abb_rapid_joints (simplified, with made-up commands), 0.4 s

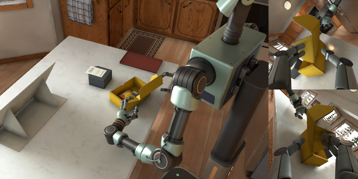R joints -21 10 100 104 -67 -62, 376 -72 1050, 37 93 0, 60 -24 76, 44, tips 0 -31 146, 12 30 146, -12 30 147. L joints -15 25 90 119 -74 -65, 388 163 1050, 28 -96 0, -62 -18 -76, 44, tips 0 31 145, 12 -30 146, -12 -30 147. Torso joints 896. Base. Camera -247 947 2073, 47 -57 -67, -75 -66 4
T_ROB_R: MoveAbsJ [-21.1,10.2,100.3,104.2,-66.8,-61.7], v10, fine, tool0;
T_ROB_R: g_MoveTo 44.1;
T_ROB_R: Set_thumb [0.0,-31.2,145.7];
T_ROB_R: Set_index [11.5,29.9,146.0];
T_ROB_R: Set_middle [-11.5,30.1,146.8];
T_ROB_L: MoveAbsJ [-14.8,25.4,90.1,119.3,-74.4,-65.1], v10, fine, tool0;
T_ROB_L: g_MoveTo 43.9;
T_ROB_L: Set_thumb [0.0,31.0,145.2];
T_ROB_L: Set_index [11.5,-30.1,146.4];
T_ROB_L: Set_middle [-11.5,-30.0,146.8];
Set_torso [896.0];
Set_base [0.0,0.0,0.0];

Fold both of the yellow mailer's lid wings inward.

T_ROB_R: MoveAbsJ [-17.8,7.7,104.0,91.5,-71.4,-53.3], v150, fine, tool0;
T_ROB_R: Set_thumb [0.0,-31.4,145.7];
T_ROB_R: Set_index [11.5,29.9,147.1];
T_ROB_R: Set_middle [-11.5,30.2,146.8];
T_ROB_L: MoveAbsJ [-12.0,23.9,94.6,108.6,-76.5,-58.1], v150, fine, tool0;
T_ROB_L: g_MoveTo 44.1;
T_ROB_L: Set_thumb [0.0,30.4,145.3];
T_ROB_L: Set_index [11.5,-30.8,146.0];
T_ROB_L: Set_middle [-11.5,-30.4,146.9];
Set_base [0.2,0.1,0.0];
